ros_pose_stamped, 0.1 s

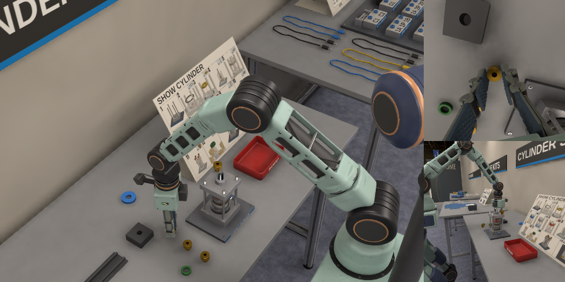R 537 67 39, 0 0 -100, 45 -89 0, 23. Camera -104 858 1289, 40 -62 -67, -85 -53 -1
pose: {position: {x: 0.5375, y: 0.0669, z: 0.0391}, orientation: {x: 0.972, y: 0.234, z: 0.000, w: 0.001}}
gripper: {position: 0.0232}

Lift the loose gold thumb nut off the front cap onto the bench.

pose: {position: {x: 0.5367, y: 0.0664, z: 0.0381}, orientation: {x: 0.972, y: 0.235, z: -0.001, w: 0.001}}
gripper: {position: 0.0136}
